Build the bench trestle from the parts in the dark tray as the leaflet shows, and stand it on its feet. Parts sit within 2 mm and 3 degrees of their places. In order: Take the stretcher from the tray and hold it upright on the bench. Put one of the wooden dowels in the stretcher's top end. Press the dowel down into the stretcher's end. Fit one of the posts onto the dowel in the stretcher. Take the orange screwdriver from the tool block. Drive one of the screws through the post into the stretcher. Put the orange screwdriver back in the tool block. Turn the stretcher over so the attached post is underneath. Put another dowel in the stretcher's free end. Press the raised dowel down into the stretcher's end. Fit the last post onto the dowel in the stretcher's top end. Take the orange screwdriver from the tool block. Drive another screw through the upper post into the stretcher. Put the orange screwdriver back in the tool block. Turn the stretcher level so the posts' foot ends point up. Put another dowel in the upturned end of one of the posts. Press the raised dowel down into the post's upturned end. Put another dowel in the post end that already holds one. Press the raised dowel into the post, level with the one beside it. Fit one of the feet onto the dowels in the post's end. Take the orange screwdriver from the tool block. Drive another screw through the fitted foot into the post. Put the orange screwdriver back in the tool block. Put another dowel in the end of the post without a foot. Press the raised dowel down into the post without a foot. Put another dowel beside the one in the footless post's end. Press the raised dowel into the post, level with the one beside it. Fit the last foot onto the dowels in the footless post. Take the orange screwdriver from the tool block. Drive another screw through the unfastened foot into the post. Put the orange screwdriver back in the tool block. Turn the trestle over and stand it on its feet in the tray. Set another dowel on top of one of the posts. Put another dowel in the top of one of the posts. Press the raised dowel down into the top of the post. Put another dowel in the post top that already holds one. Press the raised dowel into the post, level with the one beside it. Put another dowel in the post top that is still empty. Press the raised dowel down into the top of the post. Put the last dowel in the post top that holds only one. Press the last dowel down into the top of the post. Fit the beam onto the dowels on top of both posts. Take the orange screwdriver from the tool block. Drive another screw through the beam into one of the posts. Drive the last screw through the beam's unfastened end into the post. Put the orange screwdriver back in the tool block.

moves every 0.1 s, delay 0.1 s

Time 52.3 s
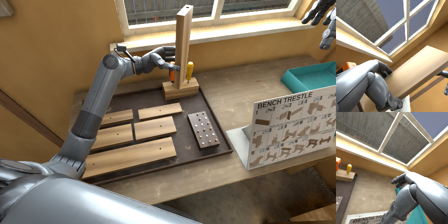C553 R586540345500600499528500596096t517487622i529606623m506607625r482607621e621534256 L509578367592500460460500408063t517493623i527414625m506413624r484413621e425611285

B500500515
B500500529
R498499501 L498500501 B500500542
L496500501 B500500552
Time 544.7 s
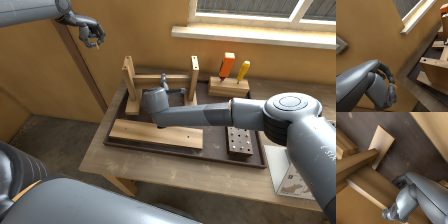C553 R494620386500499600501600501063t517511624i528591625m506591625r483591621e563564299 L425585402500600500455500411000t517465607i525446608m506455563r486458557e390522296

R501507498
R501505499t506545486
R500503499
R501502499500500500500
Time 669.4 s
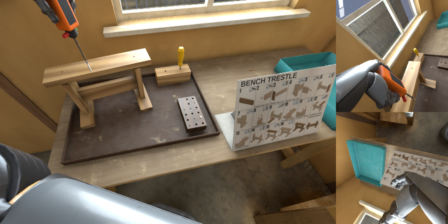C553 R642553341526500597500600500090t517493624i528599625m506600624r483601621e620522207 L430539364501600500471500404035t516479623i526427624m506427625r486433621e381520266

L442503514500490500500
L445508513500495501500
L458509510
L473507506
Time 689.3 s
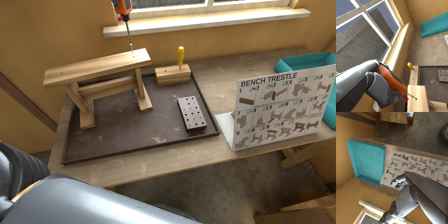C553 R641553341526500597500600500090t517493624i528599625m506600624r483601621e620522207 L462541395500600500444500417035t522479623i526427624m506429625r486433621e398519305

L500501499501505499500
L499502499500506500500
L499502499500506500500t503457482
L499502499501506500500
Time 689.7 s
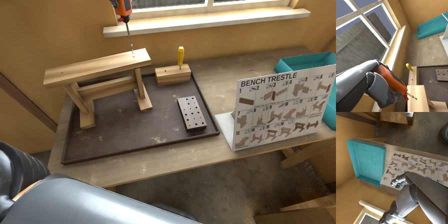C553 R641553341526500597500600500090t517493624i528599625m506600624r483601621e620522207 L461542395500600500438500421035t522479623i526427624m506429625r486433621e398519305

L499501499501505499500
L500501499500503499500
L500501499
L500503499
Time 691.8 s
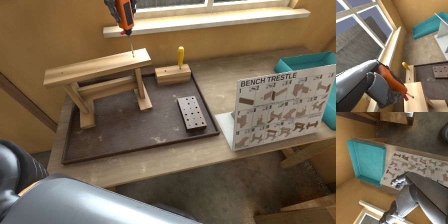C553 R641553341526500597500600500090t517493624i528599625m506600624r483601621e620522208 L461553395502600501434502425035t522479623i526427624m506429625r486433621e396522304

L500513501
L500515501
L500517501
L499518502t501457482m500515495
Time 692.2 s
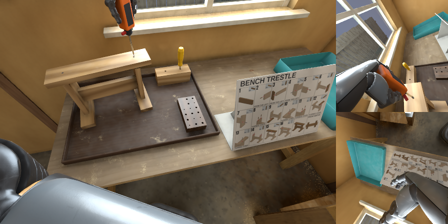C553 R641553341526500597500600500090t517493624i528599625m506600624r483601621e620522209 L461553396502600503434503425035t522479623i526427624m506429624r486433621e395522305

L499519502
L499520503
L499520503
L499521503
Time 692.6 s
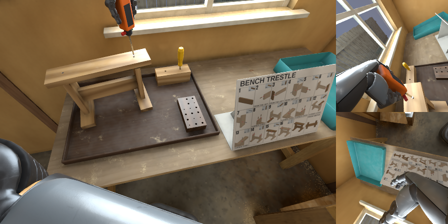C553 R641553341526500597500600500090t517493624i528599625m506600624r483601621e620522209 L461554396502600503434504425035t520479623i526427624m506429625r486433621e395523305

hold
L499521503
hold
L499521503
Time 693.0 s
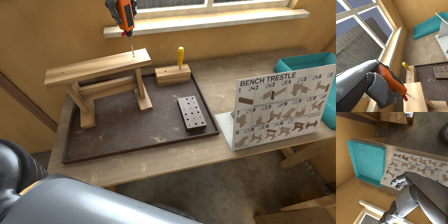C553 R641553341526500597500600500090t517493624i528599625m506600624r483601621e620522209 L461554396502600503434504425035t520479623i526427624m506429624r486433621e395523305

L499521503
L499521503
L499521504
L499521504
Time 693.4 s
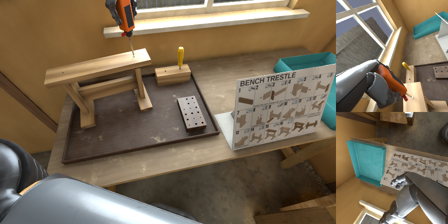C553 R641553341526499597500600500090t517493624i528599625m506600624r483601621e620522209 L461554396502600503434504425035t520479623i526427624m506429624r486433621e395523305

L499521503
L499522503
hold
hold
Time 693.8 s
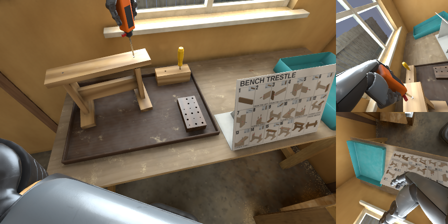C553 R641553341526499597500600501090t517493624i528599625m506600624r483601621e620522209 L461555396502600503434504425035t520479623i526427624m506429624r486433621e395523305

hold
L499522503
hold
hold
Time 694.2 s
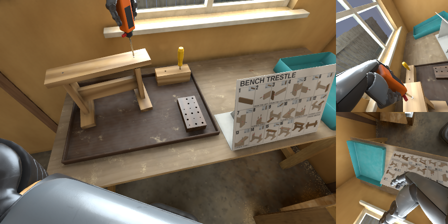C553 R641553341526499597500600500090t517493624i528599625m506600624r483601621e620522209 L461555396502600503434504425035t520479623i526427624m506429624r486433621e395523305

hold
L499521504
L499522503
hold
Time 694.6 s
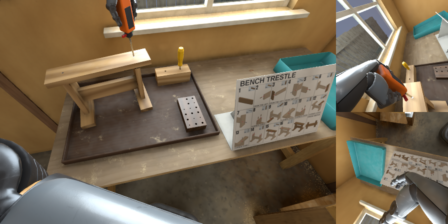C553 R641553341526499597500600500090t517493624i528599625m506600624r483601621e620522209 L461556396502600503435503424035t520480623i526427624m506429624r486433621e395523305

hold
hold
L499522504
hold
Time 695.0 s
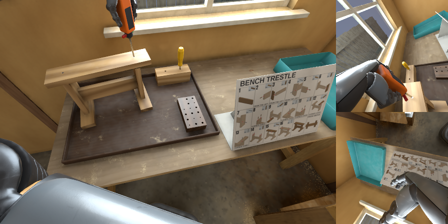C553 R641553341526499597500600500090t517493624i528599625m506600624r483601621e620522209 L461556396502600503435504424035t521479623i526427624m506429624r486433621e395523305

hold
hold
L499522503
hold
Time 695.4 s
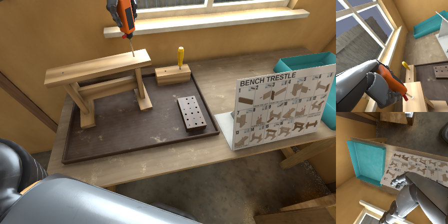C553 R641553341526499597500600500090t517493624i528599625m506600624r483601621e620522209 L461556396502600503435503424035t521480623i526427624m506429624r486433621e395523305

hold
L499522503498502501500
hold
L499522503
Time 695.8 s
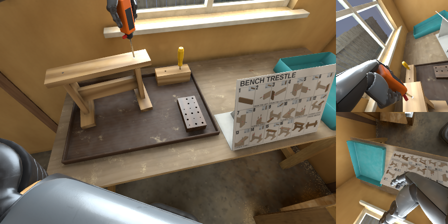C553 R641553341526499597500600501090t517493624i528599625m506600624r483601621e620522209 L461557396502600503435504424035t521479623i526427624m506429624r486433621e395523305

hold
L499522503
hold
hold
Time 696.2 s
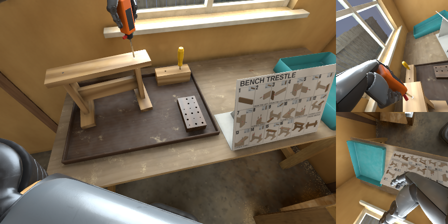C553 R641553341526499597500600501090t517493624i528599625m506600624r483601621e620522209 L461557396502600503435504424035t522480623i526427624m506429624r486433621e395523305

hold
hold
L500522503
hold
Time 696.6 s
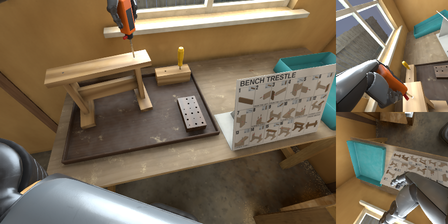C553 R641553341526499597500600500090t517493624i528599625m506600624r483601621e620522209 L461557396502600503435504424034t524480623i526427624m506430624r486433621e395523305

hold
L499523503
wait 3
L500517503
L500512503
L500506503
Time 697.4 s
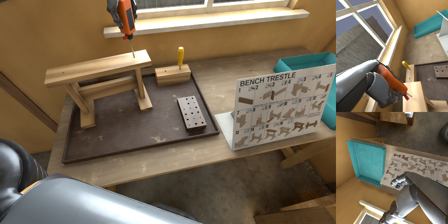C553 R641553341526499597500600501090t517493624i528599625m506600624r483601621e620522209 L461557396502600503435503424034t524480623i526427624m506430624r486433621e395523305

L499499501
L500490500
L501481500500501500500
R499499500 L512477500501497500500t503457482i498525492m500517494
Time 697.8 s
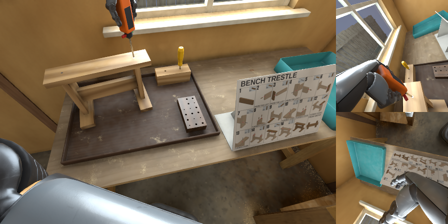C553 R641553341526500597500600500090t517493624i528599625m506600624r483601621e620522207 L461555395501600501434501425035t520479623i526427624m506428625r486433621e395523304

L527480502500492500500
L540489513500488500500t506457482
R502502500 L546500525500485500500
L544513533500484500500e538502532
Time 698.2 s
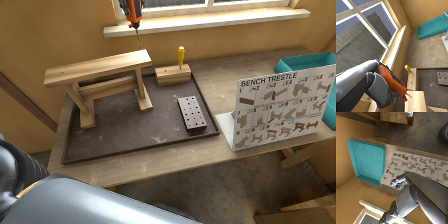C553 R641552342526500597500600500090t517493624i528599625m506600624r483601621e620522208 L471548398501600501443502418035t519479623i526427624m506428625r486433621e402522311

R501501500 L539523536501484500500e539505529
L529534533501483500500e535509524
L520543529501483499500
L512549525501483499500t506457482
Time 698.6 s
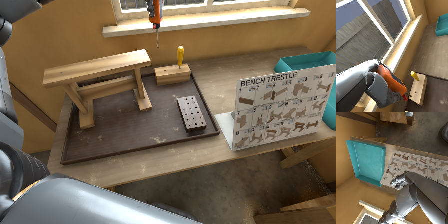C553 R641553341526500597500600500090t517493624i528599625m506600624r483601621e620522207 L488557412501600500464501407035t520479623i526427624m506428625r486433621e418524323

R499500500 L506553521501484500500
R499500500 L503555519501485500500
L501554517501485500500
R500500498 L501543512501489500500e514518506
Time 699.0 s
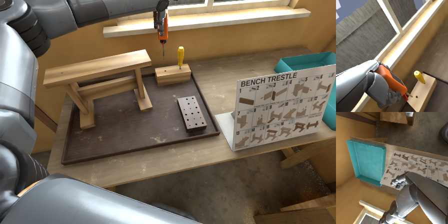C553 R641553341526500597500600500090t517493624i528599625m506600624r483601621e620522207 L492579422501600501487501401035t521479623i526427624m506428625r486433621e427533329

L501527507501493500500t506457481e511509504
L500513503501496499500
L499505501501498500500
R500499499 L498501500501499500500
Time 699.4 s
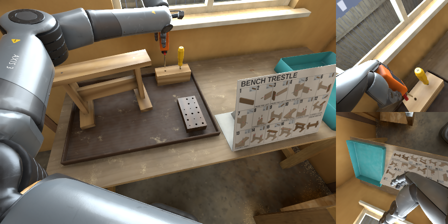C553 R641553341526500597500600500090t517493624i528599625m506600624r483601621e620522207 L492593426501600501499501400035t522479623i526427624m506429625r486433621e432539331

hold
hold
hold
hold
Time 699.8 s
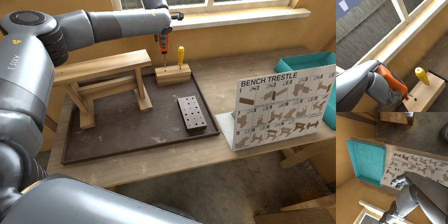C553 R641553341526500597500600500090t517493624i528599625m506600624r483601621e620522207 L492594426501600502500502400035t523479623i526427624m506429625r486433621e432539331

L501500498499497500500
L502501496499495501500
L503501496499495501500
L503501496498495501500
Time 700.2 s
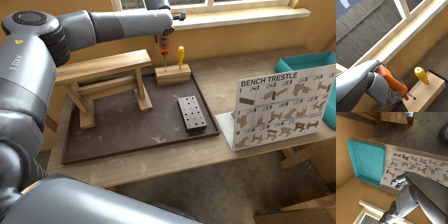C553 R641553341526500597500600500090t517493624i528599625m506600624r483601621e620522207 L492594425500600501505501400035t523479623i526427624m506429625r486433621e433539331

L502501497
L501502499
L499504500
L499507499
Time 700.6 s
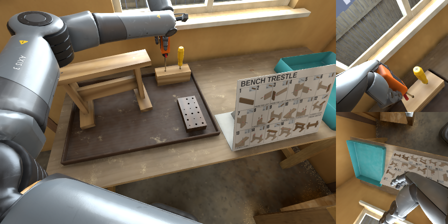C553 R641553341526500597500600500090t517493624i528599625m506600624r483601621e620522207 L493595425499600500509500400035t523479623i526427624m506429625r486433621e435539332

L500511499
L501514499
L500518500
L500521499
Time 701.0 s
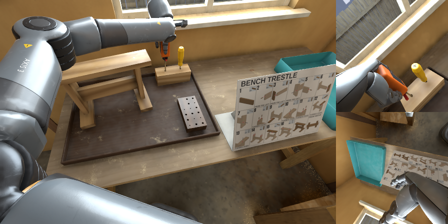C553 R641553341526500597500600500090t517493624i528599625m506600624r483601621e620522207 L493601425499600500508500400035t523479623i526427624m506429625r486433621e435542332

L500520499t505457481
L500517500
L500514499
L501509499
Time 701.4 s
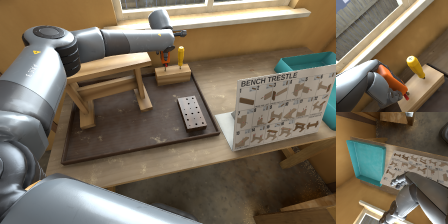C553 R641553341526500597500600500090t517493624i528599625m506600624r483601621e620522207 L493610425499600500508500400035t524479623i526427624m506429625r486433621e436546332

L500505499
L500502499
hold
hold
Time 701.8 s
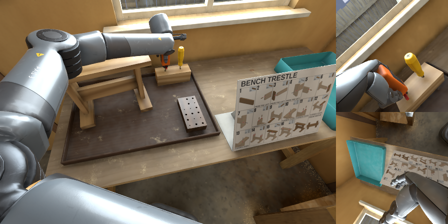C553 R641553341526500597500600500090t517493624i528599625m506600624r483601621e620522207 L493613424499600500508500400034t524479623i526427624m506429625r486433621e436548332

L500500499t503466489i498520495m500512496
Lt501488498i499507499m500504499
Lt500501500i500499500m500499500r500499500
Lt500501500i500499500m500499500r500498500
Lt500501500i500499500m500498500r500497500
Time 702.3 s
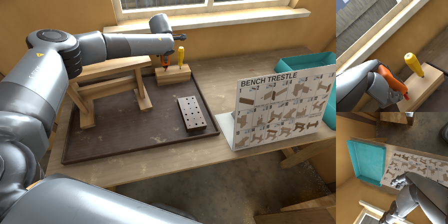C553 R641553341526500597500600500090t517493624i528599625m506600624r483601621e620522207 L493613425499600500508500400037t524481624i526425625m506428625r486433621e436548332

Lt500501500i500498500m500498500r500497500
L500500500t499506500i500495500m500495500r499493500
Lt496511500i501489500m500491500r499487500
Lt494510499i501488499m500493499r499489500
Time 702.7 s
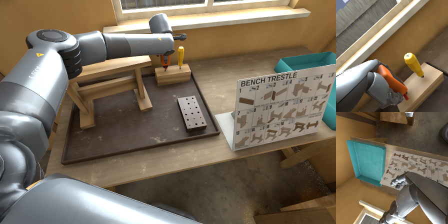C553 R641553341526500597500600500090t517493624i528599625m506600624r483601621e620522207 L493613425499600500508500400043t524484624i526422625m506425625r485428621e436548332

Lt493506499i501490499
L500499500t496501500m500497500r500496500
L499494500t499503500i500496500m500494500r499494500e499494500
L499487500t500502501i500499501e498491500
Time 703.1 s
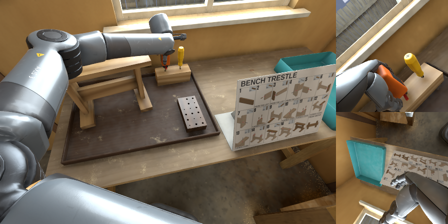C553 R641553341526500597500600500090t517493624i528599625m506600624r483601621e620522207 L493613425499600500508500400063t517493623i528409624m506418624r484417621e436548332

L500476499i500502501m500496500e497487500
L501466499i500504500e496483499
L500458500i500504500
L500456499
